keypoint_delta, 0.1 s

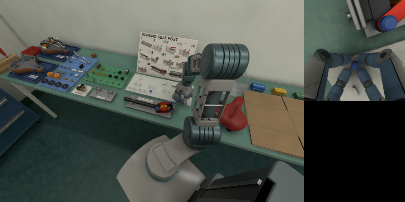R 197 655 513, 0 100 0, -13 0 99, 25, tips 0 -22 157, 22 0 157, 0 22 157, -22 0 158. Camera 1461, 0 79 61, 100 0 0

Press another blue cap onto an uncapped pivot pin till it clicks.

R500500500499500509501500491t500504500i495500500m500495500r505500500
